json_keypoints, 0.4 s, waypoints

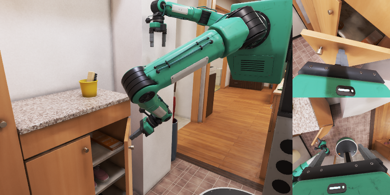R 576 37 615, 0 0 -100, 0 -100 0, 110. L 522 338 150, 59 49 -64, 67 -74 4, 0. Camera -87 984 614, 60 -75 -27, -78 -62 0
{"right": {"points": [576.6, 37.3, 735.3, 576.4, 102.1, 615.2, 576.4, -27.9, 615.4]}, "left": {"points": [451.1, 279.4, 227.2, 528.3, 331.0, 150.5, 514.9, 345.8, 149.6]}}

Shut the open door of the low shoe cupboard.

{"right": {"points": [576.7, 37.3, 734.9, 576.5, 102.2, 614.8, 576.5, -27.8, 614.9]}, "left": {"points": [501.3, 332.5, 213.2, 596.0, 369.2, 148.6, 586.1, 386.5, 147.0]}}
